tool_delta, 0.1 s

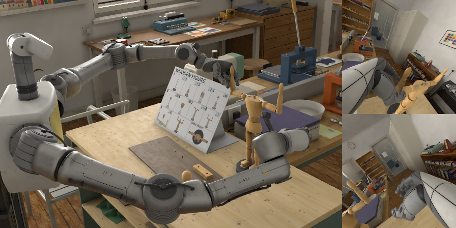R 351 658 1289, 0 39 92, 100 0 0, 39, tips 14 23 134, 26 78 136, 7 78 135, -11 43 71. L 210 605 1638, 36 56 -75, -90 0 -43, 13, tips 15 -30 134, 17 -71 136, 7 -48 70, -11 -46 62. Base. Camera 939, -2 40 91, 100 5 0

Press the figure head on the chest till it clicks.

R500500500t500500500i500501499r500500500 L500500500500500500502t500502500i499498500m500501507r500501506 B500500500
